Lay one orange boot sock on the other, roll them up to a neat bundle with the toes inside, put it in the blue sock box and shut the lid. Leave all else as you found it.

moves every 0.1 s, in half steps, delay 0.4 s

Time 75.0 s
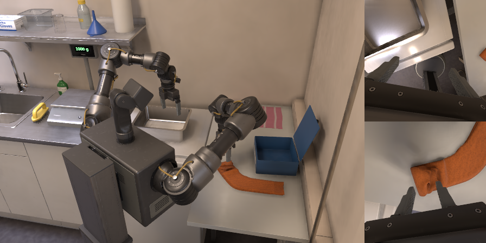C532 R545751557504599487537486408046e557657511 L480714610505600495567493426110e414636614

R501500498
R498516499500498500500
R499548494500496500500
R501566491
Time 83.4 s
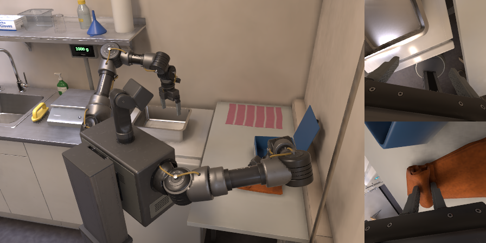C532 R568758525455585528573553457025e587674447 L480714610505600495567493426110e414636614

R526458484475510466509e487452530
R506458499475512466500
R485464514473512465518
R470478526472512466500
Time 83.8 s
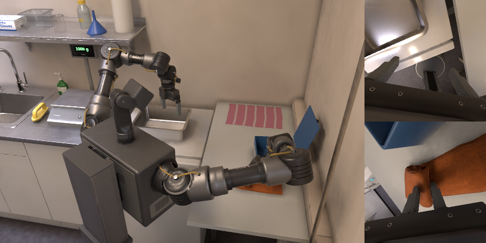C532 R572756522464591522577542453025e586669448 L480714610505600495567493426110e414636614

R461488532474512467509
R457494534474512467500
R456496533475512466500
R456496533475512466500e428464633
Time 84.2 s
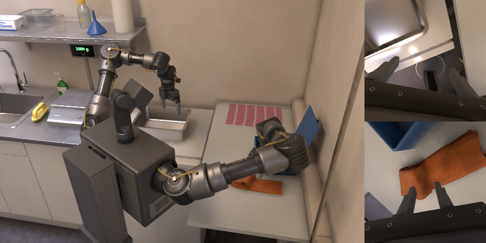C532 R573749522484598510580519443043e584661456 L480714610505600495567493426110e414636614

R457498531477510470500e416462625
R472496522485506480500e435470584
R489498509
hold
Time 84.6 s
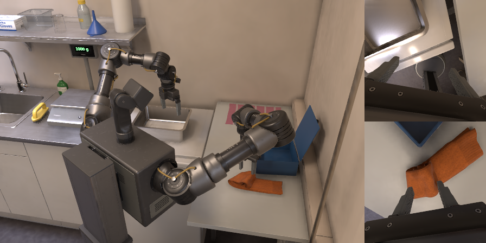C532 R566747528506600493576490435052e576654479 L480714610505600495567493426110e414636614

R503502495
hold
hold
hold
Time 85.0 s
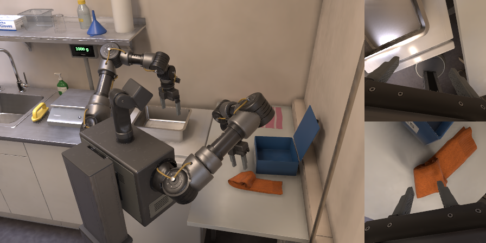C532 R560747533521596481570472434052e564648496 L479714611505600495567493426110e414636614

R496498502
R499500502
hold
R500500500
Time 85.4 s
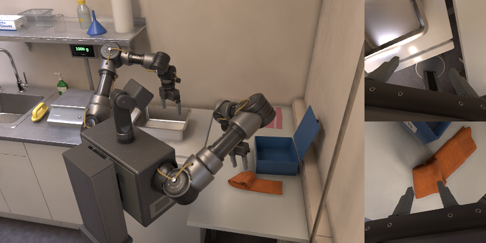C532 R560747533520596481570473434052e564648496 L480714610505600495567493426110e414636614

hold
hold
R497522501500510500500
R496544502500520500500
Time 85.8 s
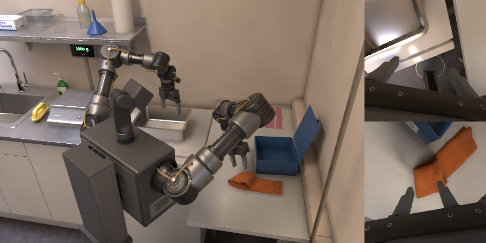C532 R560747533520596481570473434052e564648496 L480714610505600495567493426110e414636614

R495560504500526500500
R495558507500526500500
R497550505500518500500
R499538502502508501477
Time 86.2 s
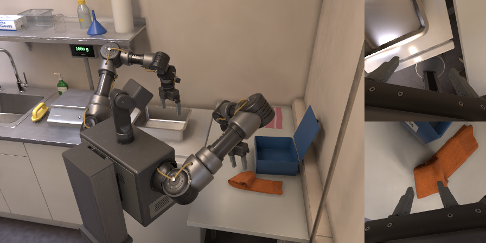C532 R559749533519596481567473431052e564649497 L480714610505600495567493426110e414636614

R503522495505500503500
R507510490510500507460
R508502488512500508462
R508502488513500509500
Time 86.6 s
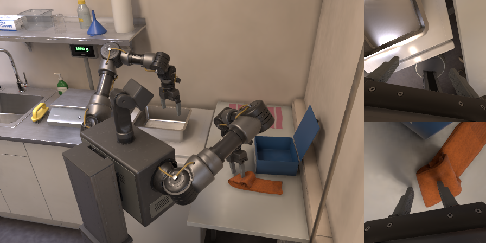C532 R559760534516596478557472422052e566658502 L480714610505600495567493426110e414636614

hold
hold
hold
R500498500502498501500
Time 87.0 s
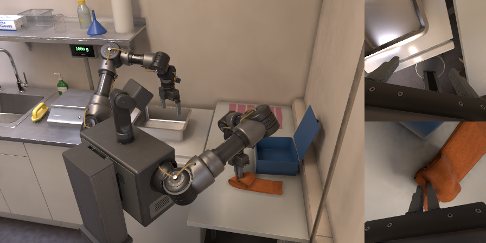C532 R560762532511598485558481421006e571661495 L480714610505600495567493426110e414636614

R501488498508490506500
R504478498515480513500
R509470494519474518500e528482424
R512466494521472519500
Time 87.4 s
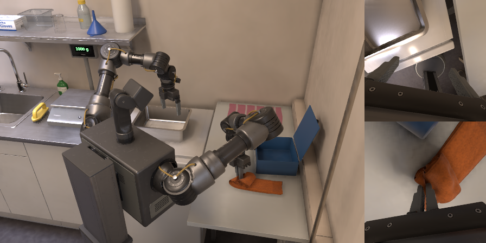C532 R560762532510598486558483420006e572661493 L480714610505600495567493426110e414636614

R518462491520472521500
R524464490518472520500
R532468486517472521500
R536472483516472523500
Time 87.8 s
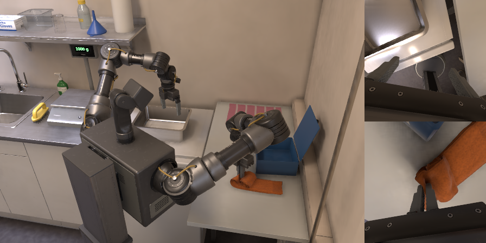C532 R561758531503600497569496428006e576659485 L480714610505600495567493426110e414636614

R544476479515472525500
R549482478513472524500
R553494476513472524500e516532460
R553504476510472524500e514534476
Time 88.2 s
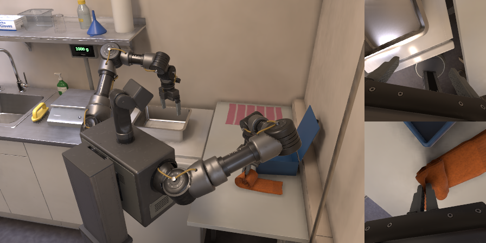C532 R566751529489599508581514443006e580658468 L480714610505600495567493426110e414636614

R550518476510472524500e512538496
R546526479509470526500e510540517
R536536483507470525500e508542537
R524538490506474523522e504538551
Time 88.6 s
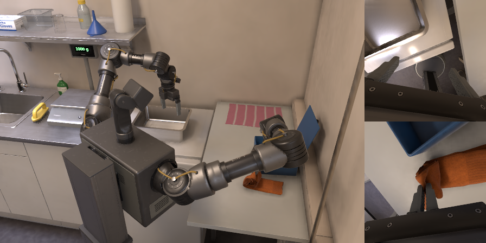C532 R576748525471595513586532461006e583661457 L480714610505600495567493426110e414636614

R511530495504482515500e500528542
R503518499
hold
hold
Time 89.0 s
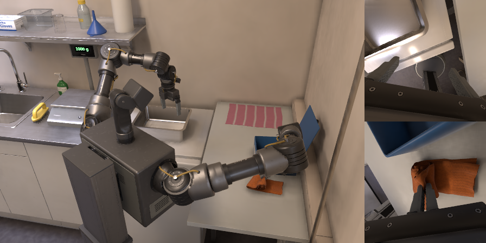C532 R584753521453587511585549480006e586669459 L480714610505600495567493426110e414636614

hold
R503500499499500497500
R522490496497500486500
R539478493493502471500
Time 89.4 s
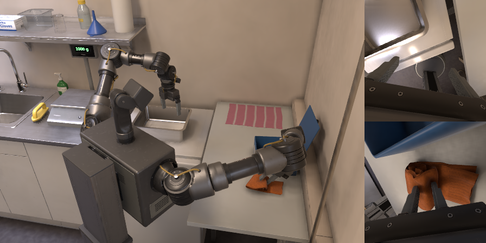C532 R585757520448585510583553485028e586673464 L480714610505600495567493426110e414636614

R539464493491504464500
R528460495491508464507
R509460501489510466500
R491464506489512466514
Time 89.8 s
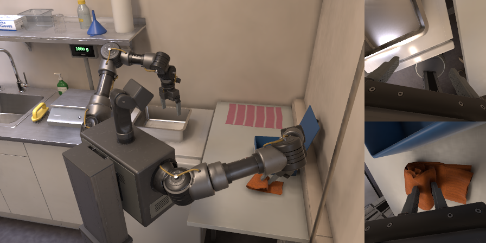C532 R589755520456589508588545484028e585670463 L480714610505600495567493426110e414636614

R473476511488512468500
R461486514490512469508
R453494516490512469500
R453496516491512467506
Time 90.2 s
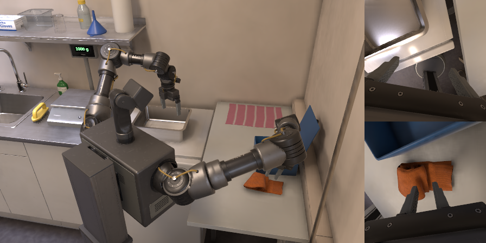C532 R592748519475597504594525477039e584664462 L480714610505600495567493426110e414636614

R454500514489512466500
R453498516489512466500e471470567
R451498518488512468500e459462581
R455498515490510472500e449458584
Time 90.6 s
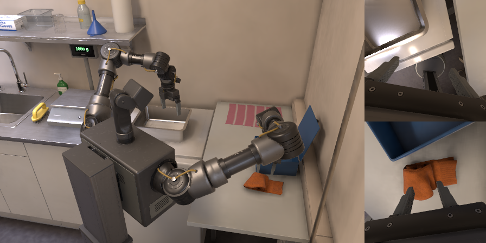C532 R584746522497600499595502468055e581658464 L480714610505600495567493426110e414636614

R469500510494506481500e462470559
hold
hold
hold
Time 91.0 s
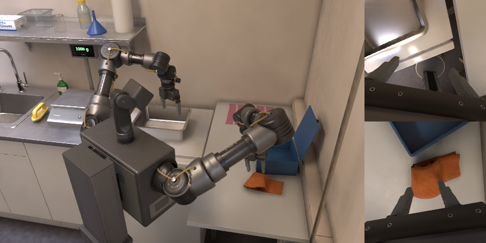C532 R576746525519598491590479461056e576653476 L480714610505600495567493426110e414636614

R503500499500500500500
R499512502500508500500
R498534503500522500500
R499556504500534500500
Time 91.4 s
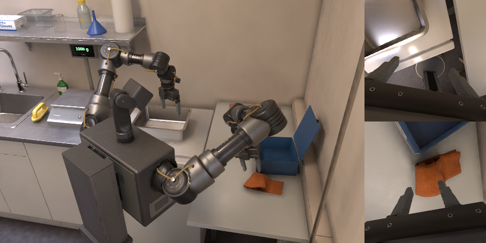C532 R573746526525596489587473460056e571649483 L480714610505600495567493426110e414636614

R502564504500540500500
R502560504500532500500
R501546503500518500500
R501530498502506501475
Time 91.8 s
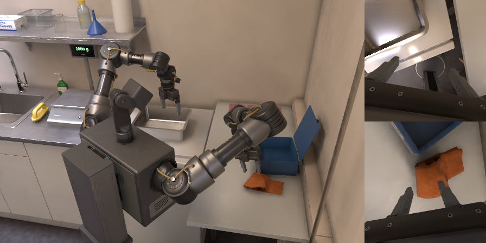C532 R573750526524596486583473452056e572651485 L479714610505600495567493426110e414636614

R505514493505500506500
R510506490510498510460
R512502489511500512462
R510504492509500511500
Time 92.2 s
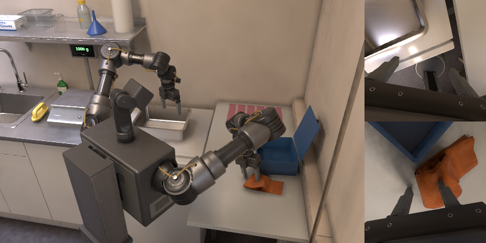C532 R573760527521596482573473438056e573660491 L480714610505600495567493426110e414636614

R505504496
hold
hold
R503500499504496505500
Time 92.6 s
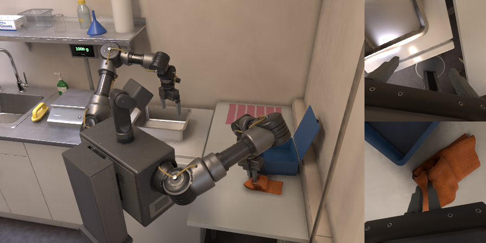C532 R575761525515598487575481436011e577662484 L480714610505600495567493426110e414636614

R504486498511488512500
R508472496517482521500
R512464494519478525500
R520460492518478527500
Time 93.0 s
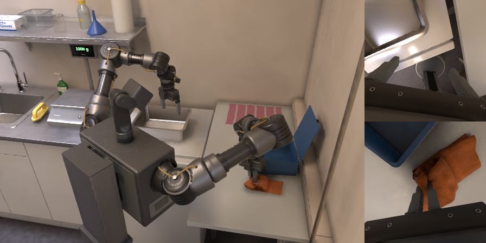C532 R575761525513599489575483436010e578662482 L480714610505600495567493426110e414636614

R526462491515478527500
R532464488515478527500e514514437
R542470485515478527500
R550480481514478529500
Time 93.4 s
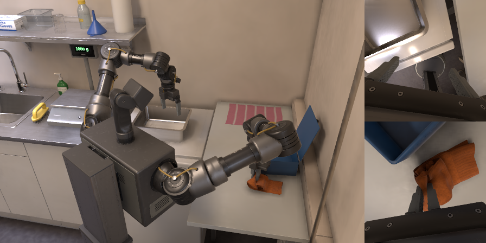C532 R577756524500600500583500445010e581661470 L480714610505600495567493426110e414636614

R554488479512478528500
R554502479511478530500
R552518480510478528500
R546532483507478529500
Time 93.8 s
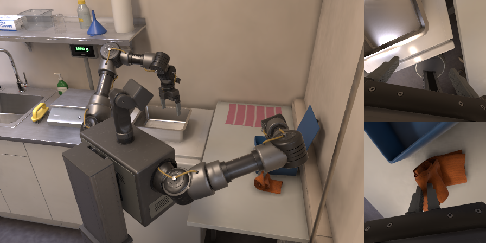C532 R584749522481598509589521459010e584663458 L480714610505600495567493426110e414636614

R533542487507478529500e500548578
R522538493506484523520
R509526497504490512500
R503512499
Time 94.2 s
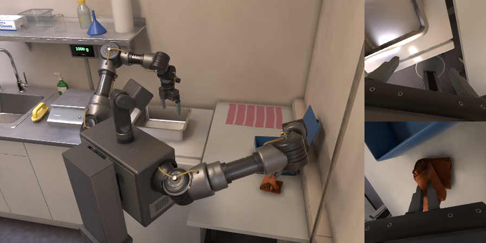C532 R594750518460591512587541474010e585666458 L480714610505600495567493426110e414636614

hold
hold
hold
R506492499498500492500
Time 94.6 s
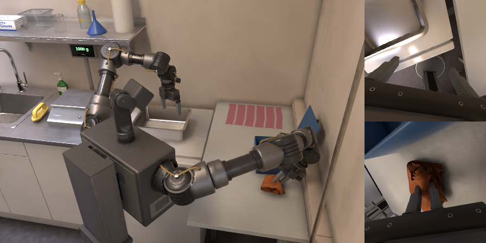C532 R598757516448585510583553484030e585674471 L480714610505600495567493426110e414636614

R517478497496500478500
R523462494494504467507
R523456494492508465500
R515456496492510470540
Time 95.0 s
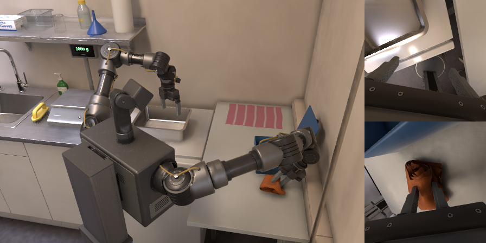C532 R598757516448585510583553484030e585674471 L480714610505600495567493426110e414636614

R504458501492512470500
R488466506492512470540
R470476508492512470540
R456486511490512472535
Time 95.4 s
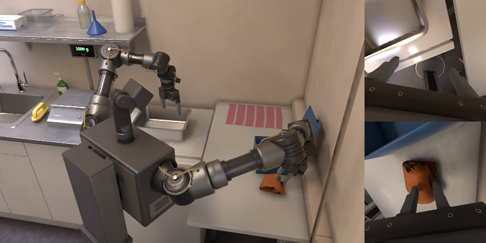C532 R602750515467594507592534479039e584667465 L480714610505600495567493426110e414636614

R452490513492512470500
R463494511494510477500
R479496505496506488500
hold
